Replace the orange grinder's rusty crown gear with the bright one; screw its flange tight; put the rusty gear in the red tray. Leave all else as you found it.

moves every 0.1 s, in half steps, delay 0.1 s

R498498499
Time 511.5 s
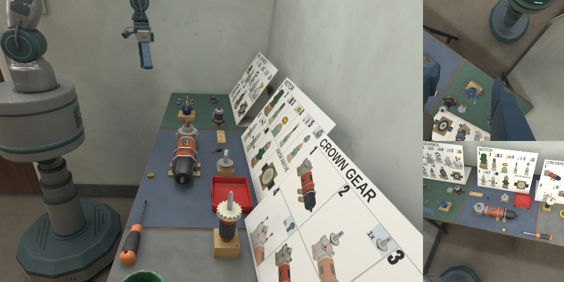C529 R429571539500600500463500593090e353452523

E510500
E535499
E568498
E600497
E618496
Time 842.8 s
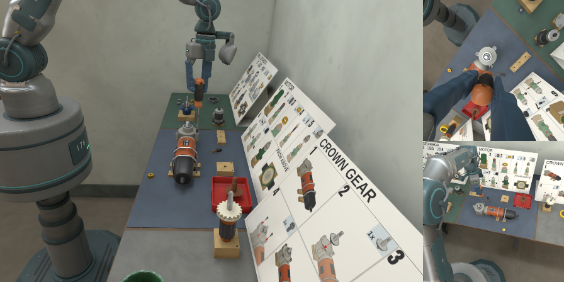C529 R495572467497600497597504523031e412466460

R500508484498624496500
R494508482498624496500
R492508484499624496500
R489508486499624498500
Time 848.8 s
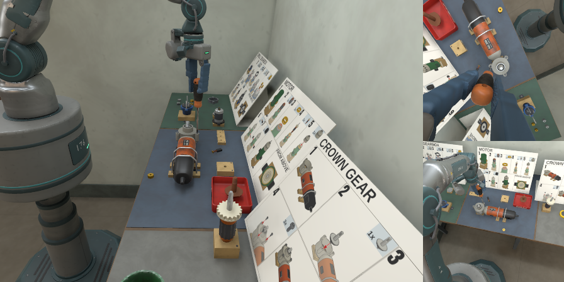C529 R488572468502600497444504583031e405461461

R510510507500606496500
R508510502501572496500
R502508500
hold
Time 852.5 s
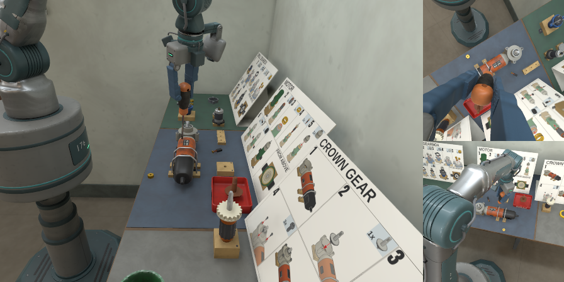C529 R483564427493597523576490564031e404462438

R467502402518526510500
R465506400517526508500
R463506401517528507500
R463506404518528509500
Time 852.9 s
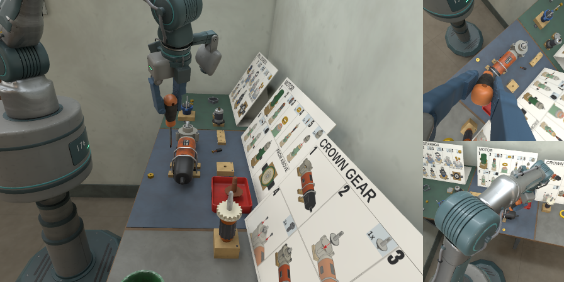C529 R476566406493593537588488547031e405466424

R462506403518526508500
R462510405518526509500
R459516408518526508500
R461526415518526509500
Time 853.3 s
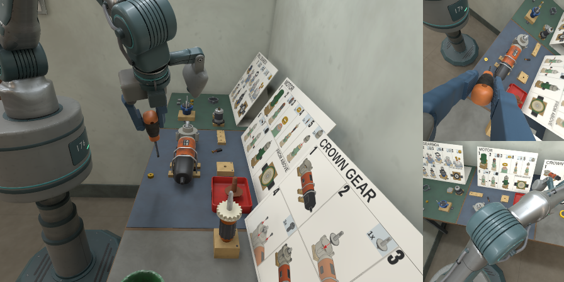C529 R469567388495587549595489530031e405471413

R464544428518528509500
R470564441516526509500
R474578453515524508500
R482582464511520506500
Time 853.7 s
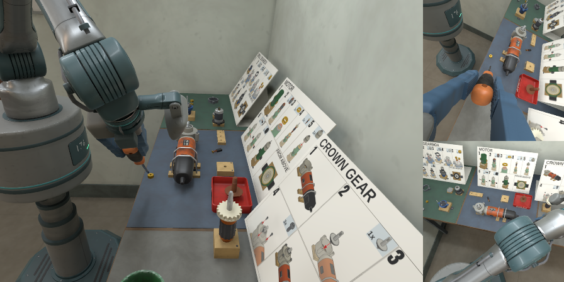C529 R463578373500580560599492510031e405482398

R491576477508512503500
R501566486
R507554490500502500500
R509544489
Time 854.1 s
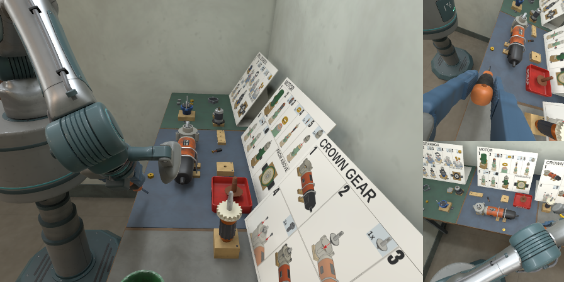C529 R462594368503577564600494502031e407494389

R505538480498500498500
R502538472498500496500
R498542470498500496500
R498542472
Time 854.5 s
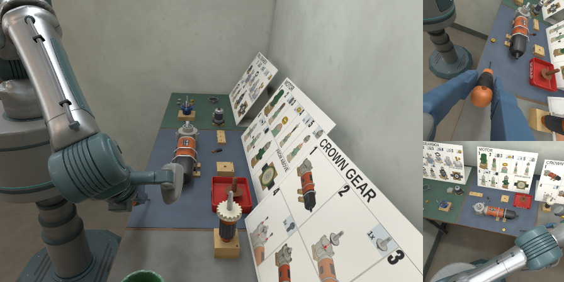C529 R463602363504576565600493502031e409502384

R498544474496500498500
R498548478496500496500
R498548480
R498548484496500498500
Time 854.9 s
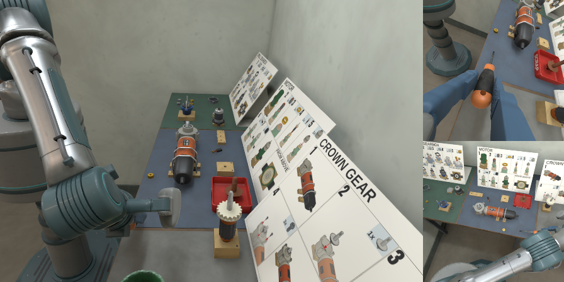C529 R463612357506576565600490502031e410512379

R497548486496500498500
R497546490496500496500
R497538494
R498528496
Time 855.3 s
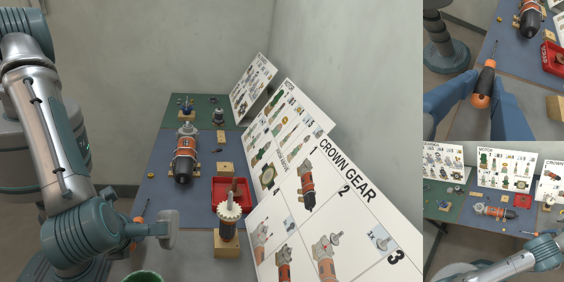C529 R464622354508575565599488501031e410522376

R498516500
R498508500
R498502502
hold
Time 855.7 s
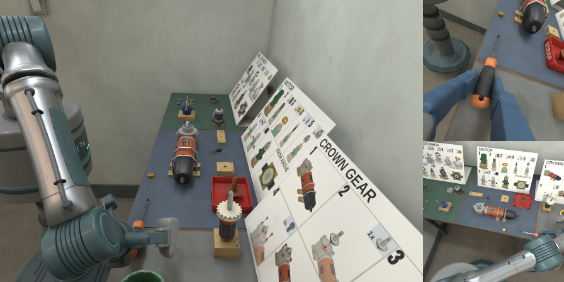C529 R464625353508575565599488501031e411524375

R498500502
hold
R498500502496498500513
hold
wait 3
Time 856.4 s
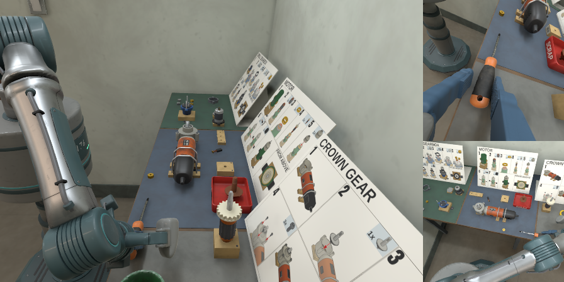C529 R464625353508576565599488502044e411524375

R500492502
R502486500
R502468498
R500450496
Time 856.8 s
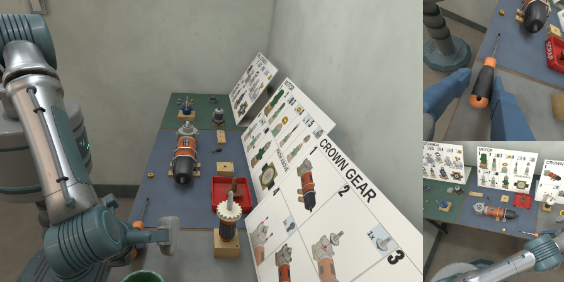C529 R464624353508576564599488502044e411523376

R499432494
R497424494
R497418494
R497418494500500500540
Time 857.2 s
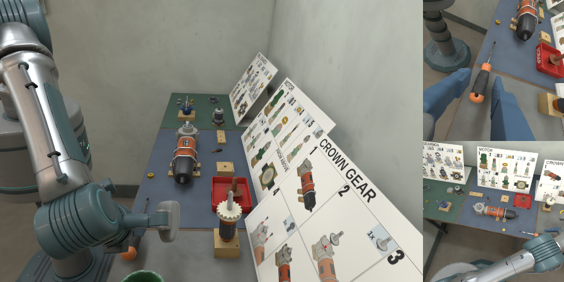C529 R464610352508577564599488502044e409514378

R497420494500500500540
R497420492500500500540
R497422494502500500540
R497428494
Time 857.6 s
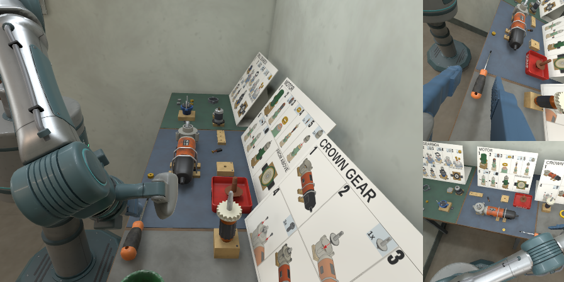C529 R464594349508577563599488502087e407507379

R496448498
R498468500
R498486502
R498492502
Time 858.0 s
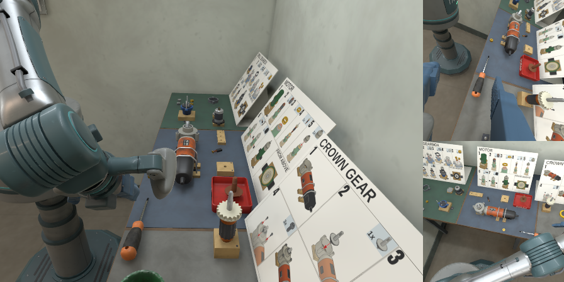C529 R464585349508576564599488502090e406505380

hold
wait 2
R498498504
R497496506
R497496506
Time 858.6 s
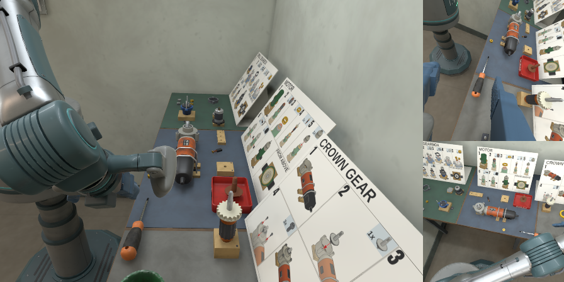C529 R464585349508576564599488502090e406504380

hold
hold
hold
hold
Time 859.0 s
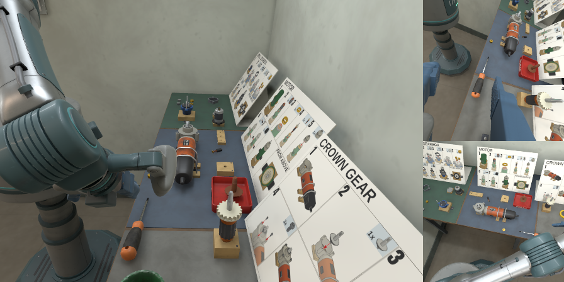C529 R464585349508576564599488502090e406504380

hold
hold
hold
hold
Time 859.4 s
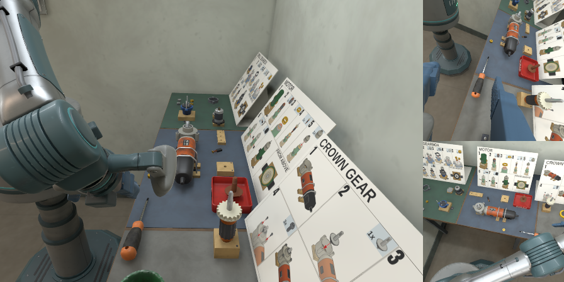C529 R464585349508576564599488502090e406504380

hold
hold
hold
hold
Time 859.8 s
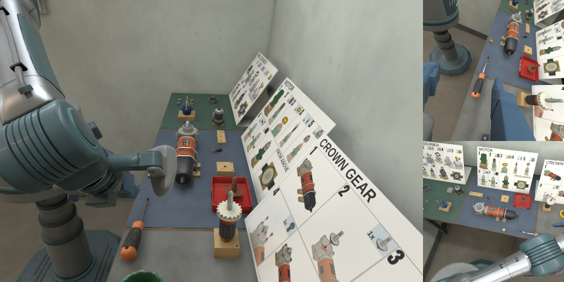C529 R464585349508576564599488502090e406504380

done
